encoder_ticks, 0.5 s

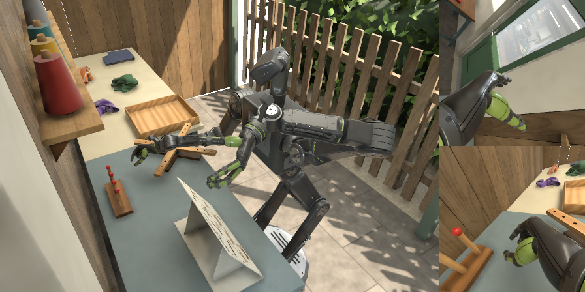R joints 4 28 4 100 -11 -56 105, 546 -453 93, 76 10 -64, 17 -98 6, 16, tips 15 25 124, 16 68 125, 6 43 73, -10 40 66, -22 39 59. L joints 5 129 30 118 -112 63 1, 487 334 648, 97 -26 -2, -24 -91 33, 96, tips 15 12 123, 21 -106 124, 4 -106 125, -13 -107 122, -28 -104 102. Torso joints 457. Base. Camera 735 892 1151, -36 -71 -60, -88 47 -2
2098,2366,2092,3186,1923,1407,3244,16,15,25,124,16,68,125,6,43,73,-10,40,66,-22,39,59,2100,3513,2386,3388,769,2764,2057,96,15,12,123,21,-106,124,4,-106,125,-13,-107,122,-28,-104,102,457,0,0,2048

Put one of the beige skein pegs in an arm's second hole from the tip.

2302,2347,1989,2911,1999,1492,3163,18,15,23,124,15,70,125,6,44,75,-10,40,67,-21,39,60,2101,3512,2386,3389,768,2764,2057,96,15,12,123,21,-106,124,4,-106,125,-13,-107,122,-28,-104,102,457,0,0,2048
